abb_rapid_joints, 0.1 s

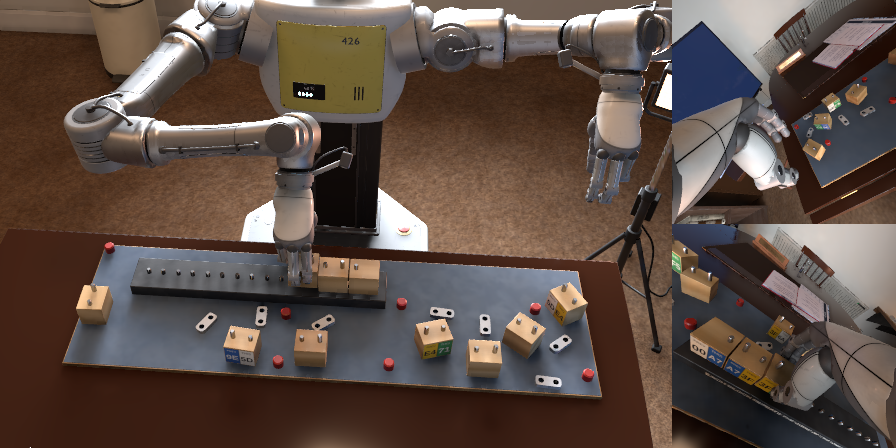R joints 82 41 -61 112 -124 96 -97, 559 -14 77, 1 1 -100, 100 0 1, 37, tips 14 24 134, 26 78 135, 7 78 135, -11 46 60. L joints 11 96 23 126 91 -85 41, 493 460 256, 0 0 -100, -100 0 0, 52, tips 13 -16 134, 26 -85 135, 7 -85 135, -11 -43 72. Torso joints 502. Base. Camera 1442 102 1116, -69 -5 -72, -7 100 1
T_ROB_R: MoveAbsJ [82.3,40.9,-61.0,112.1,-123.8,95.5,-97.0], vmax, fine, tool0;
T_ROB_R: g_MoveTo 37.4;
T_ROB_R: Set_thumb [14.2,24.2,134.0];
T_ROB_R: Set_index [26.2,77.6,135.3];
T_ROB_R: Set_middle [7.4,77.9,135.0];
T_ROB_R: Set_ring [-10.8,46.3,60.0];
T_ROB_L: MoveAbsJ [10.8,95.9,22.8,125.8,90.6,-84.7,41.0], vmax, fine, tool0;
T_ROB_L: g_MoveTo 52.1;
T_ROB_L: Set_thumb [13.0,-16.5,133.7];
T_ROB_L: Set_index [25.6,-84.7,135.5];
T_ROB_L: Set_middle [6.6,-84.8,135.3];
T_ROB_L: Set_ring [-11.0,-43.4,71.7];
Set_torso [502.3];
Set_base [0.0,0.0,0.0];

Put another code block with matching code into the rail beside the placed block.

T_ROB_R: MoveAbsJ [81.7,40.7,-61.6,112.3,-124.6,95.1,-96.7], vmax, fine, tool0;
T_ROB_R: g_MoveTo 22.8;
T_ROB_R: Set_thumb [18.8,67.2,116.9];
T_ROB_R: Set_index [23.3,54.1,128.3];
T_ROB_R: Set_middle [6.0,55.1,126.0];
T_ROB_R: Set_ring [-10.8,45.8,60.2];
T_ROB_L: g_MoveTo 52.6;
T_ROB_L: Set_thumb [13.1,-16.4,133.6];
T_ROB_L: Set_index [25.6,-84.8,135.5];
T_ROB_L: Set_middle [7.4,-85.3,135.4];
T_ROB_L: Set_ring [-11.0,-43.4,71.8];
Set_base [0.2,-0.1,0.0];
